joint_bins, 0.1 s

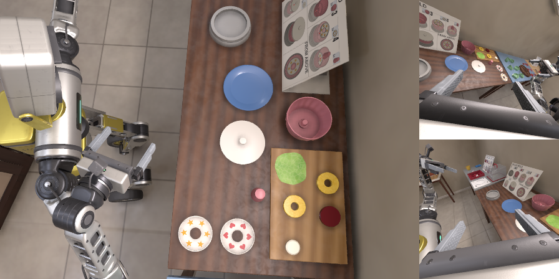R joints 89 62 -20 122 -60 82 13, 302 -156 421, 43 80 -43, 89 -46 4, 110. L joints 46 85 21 112 -50 83 21, 305 293 435, 61 -70 -37, -60 -71 36, 110. Torso joints 361. Base. Camera 482 -348 1109, 2 25 -97, 99 -11 -1

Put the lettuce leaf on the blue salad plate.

127 129 129 128 129 128 127 255 128 129 127 128 129 127 128 255 128 141 128 140
